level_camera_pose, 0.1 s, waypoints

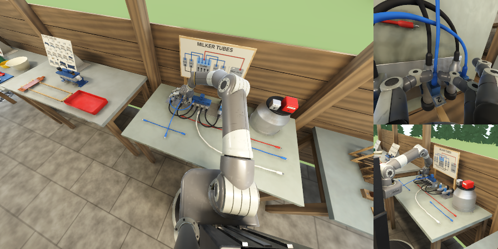R -48 779 779, -40 90 15, -84 -43 34, 8, tips 0 -18 157, 30 94 176, 0 13 161, -30 94 177. Base. Head 2 56. Camera 863, 0 83 56, 100 0 0
R488695445460590515416457534008t500500500i500500500m500500500r500500500 B500500500 E500500

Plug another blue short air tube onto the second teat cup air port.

R488695444460591514416458534014t500496499m500503499 E501496
